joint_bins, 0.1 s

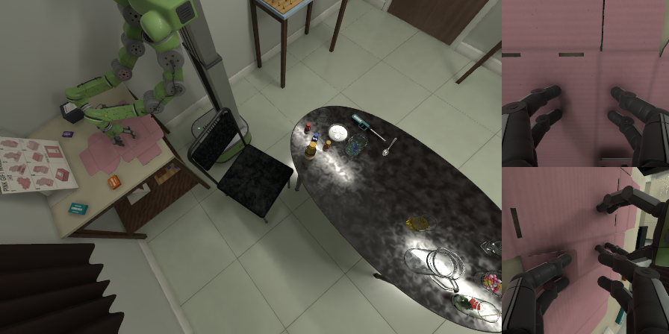R joints 6 35 11 51 90 -125 -47, 617 -74 52, -3 72 -70, -3 70 72, 34, tips 18 -25 147, 18 25 146, -18 25 147, -18 -32 148. L joints -19 20 32 53 49 -133 -112, 565 29 18, 0 0 -100, 100 0 0, 65, tips 19 41 147, 18 -40 147, -18 -40 146, -18 40 146. Torso joints 652. Base. Camera 209 1085 1092, -12 -34 -93, -79 60 -13

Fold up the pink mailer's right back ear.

128 129 127 127 127 129 127 68 128 128 128 128 128 128 128 128 128 128 129 128 128 128 128 128 128 128 128 125 128 128 128 128 127 128 128 128 128 128 128 128 128 128 128 128
